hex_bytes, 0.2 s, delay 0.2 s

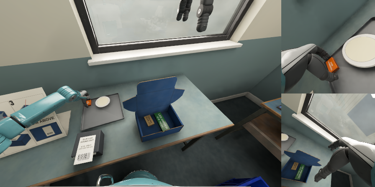R 108 33 260, 0 100 0, 0 0 100, 96, tips 15 -12 123, 21 106 124, 4 106 125. L -394 547 438, 0 100 0, 28 0 -96, 65, tips 15 -7 124, 21 -87 125, 4 -87 125. Base. Head 0 46. Camera 577, 0 72 69, 100 0 0

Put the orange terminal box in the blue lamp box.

8008008008008008000008008008008008008008008008007FA880801800800800503800800800800800800800800800800800800800800
